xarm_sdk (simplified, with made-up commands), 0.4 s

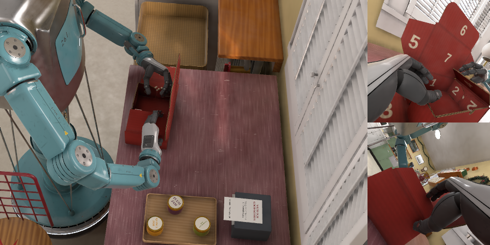R 413 -107 863, 26 74 -62, -21 67 71, 67, tips 16 8 125, 21 89 126, 4 91 125. L 379 63 840, 0 -96 -26, -98 5 -18, 31, tips 20 -26 124, 21 -72 125, 4 -72 125. Base. Camera 513 -1057 2224, -1 59 -81, 99 11 6
right.set_servo_cartesian([413.3, -106.6, 863.3, 131.1, 19.4, 176.9])
right.set_gripper_position(589)
right.move_thumb(15.8, 8.3, 124.7)
right.move_index(21.3, 89.1, 126.2)
right.move_middle(4.3, 90.6, 125.2)
left.set_servo_cartesian([378.7, 62.7, 840.1, -145.9, -71.5, -125.3])
left.set_gripper_position(274)
left.move_thumb(20.2, -26.0, 124.1)
left.move_index(20.7, -71.9, 125.1)
left.move_middle(4.5, -72.0, 125.1)
base.move(0.0, 0.0, 0.0)

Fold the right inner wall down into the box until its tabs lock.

right.set_servo_cartesian([411.5, -99.3, 842.5, 155.1, 31.1, 176.8])
right.set_gripper_position(502)
right.move_thumb(15.1, 13.8, 124.7)
right.move_index(21.3, 83.6, 126.1)
right.move_middle(4.3, 86.5, 125.2)
left.set_servo_cartesian([376.3, 63.4, 834.2, -145.7, -71.9, -125.5])
left.set_gripper_position(305)
left.move_thumb(15.2, -22.1, 124.2)
left.move_middle(4.0, -70.9, 125.2)
